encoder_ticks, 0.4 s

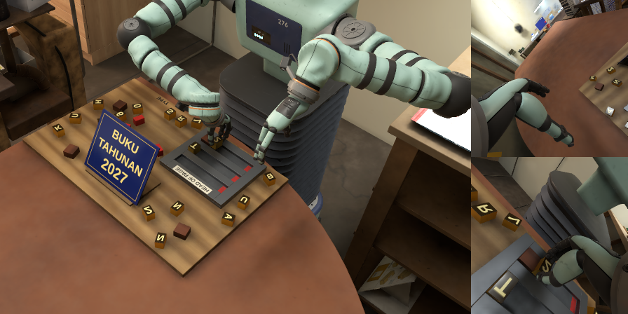R joints 83 26 -82 99 136 -99 -64, 328 3 796, 10 -1 -100, -100 -1 -10, 25, tips 13 20 105, 18 58 105, 3 58 105. L joints 81 91 -45 123 110 -95 85, 485 279 1070, 0 0 -100, -100 0 0, 81, tips 13 10 103, 18 -89 104, 3 -90 105. Torso joints 194. Base. Camera 1137 648 1771, -58 -41 -71, -64 76 9
2994,2348,1117,3173,3594,919,1317,25,13,20,105,18,58,105,3,58,105,2972,3089,1534,3452,3294,962,3010,81,13,10,103,18,-89,104,3,-90,105,194,0,0,2048

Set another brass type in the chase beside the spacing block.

2977,2341,1118,3117,3653,891,1272,10,13,33,101,17,49,103,3,52,103,2972,3088,1534,3452,3294,962,3010,81,13,10,103,18,-89,104,3,-90,105,194,0,0,2048
